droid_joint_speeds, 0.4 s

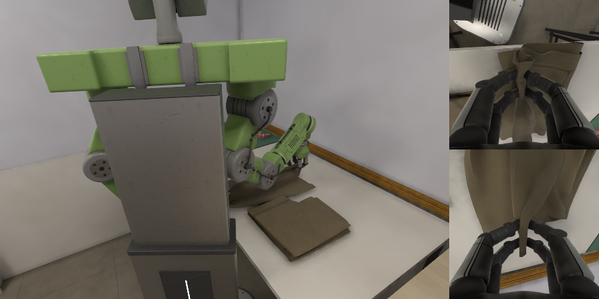R joints 43 -34 73 74 56 -126 -26, 401 -425 96, 29 0 -96, 81 53 25, 0, tips 19 -9 146, 18 7 147, -18 7 147, -18 -9 146. L joints -64 -30 42 106 121 136 36, 250 -78 59, 19 -11 -97, 89 45 12, 1, tips 19 3 147, 18 -14 147, -18 -9 147, -18 7 147. Torso joints 708. Base. Camera -581 -154 684, 89 6 -44, 4 -100 -6

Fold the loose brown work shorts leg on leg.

[0.42, 0.05, -0.20, -0.10, 0.32, 0.11, -0.52, 1.00, 0.000, 0.000, 0.000, 0.000, 0.000, 0.000, 0.000, 0.000, 0.000, 0.000, 0.000, 0.000, -0.21, 0.02, -0.01, -0.12, -0.14, -0.05, -0.06, 1.00, 0.000, 0.000, 0.000, 0.000, 0.000, 0.000, 0.000, 0.000, 0.000, 0.000, 0.000, 0.000, 0.000, 0.000, 0.000, 0.000]
